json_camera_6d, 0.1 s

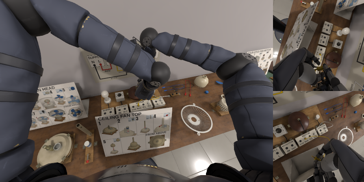R 22 -41 503, -43 85 31, 63 3 77, 0, tips 15 38 124, 16 59 125, 6 45 63, -11 43 56, -22 42 51. L 29 -25 492, 11 -29 95, 42 -85 -31, 14, tips 15 -27 124, 15 -68 125, 7 -44 74, -10 -40 66, -21 -40 59. Base. Head 0 50. Camera 714, 0 -64 -77
{"right": {"position": [0.022, -0.041, 0.503], "rotation": [-0.648, -0.527, 0.549, 0.631, 0.031, 0.775], "gripper": 0.000, "thumb": [0.015, 0.038, 0.124], "index": [0.016, 0.059, 0.125], "middle": [0.006, 0.045, 0.063], "ring": [-0.011, 0.043, 0.056], "little": [-0.022, 0.042, 0.051]}, "left": {"position": [0.029, -0.025, 0.492], "rotation": [-0.901, -0.434, -0.026, 0.420, -0.854, -0.306], "gripper": 0.014, "thumb": [0.015, -0.027, 0.124], "index": [0.015, -0.068, 0.125], "middle": [0.007, -0.044, 0.074], "ring": [-0.010, -0.040, 0.066], "little": [-0.021, -0.040, 0.059]}, "base": [0.000, 0.000, 0.000], "head": [0.001, 0.871]}

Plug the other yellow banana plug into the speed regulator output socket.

{"right": {"position": [0.023, -0.041, 0.503], "rotation": [-0.648, -0.527, 0.549, 0.631, 0.032, 0.775], "gripper": 0.000, "thumb": [0.017, 0.055, 0.118], "index": [0.018, 0.042, 0.119], "middle": [0.006, 0.045, 0.063], "ring": [-0.011, 0.043, 0.055], "little": [-0.021, 0.042, 0.051]}, "left": {"position": [0.030, -0.025, 0.492], "rotation": [-0.901, -0.433, -0.028, 0.420, -0.854, -0.306], "gripper": 0.013, "thumb": [0.015, -0.028, 0.124], "index": [0.015, -0.066, 0.125], "middle": [0.007, -0.044, 0.074], "ring": [-0.010, -0.040, 0.065], "little": [-0.021, -0.040, 0.059]}, "base": [0.000, 0.000, 0.000], "head": [0.001, 0.870]}
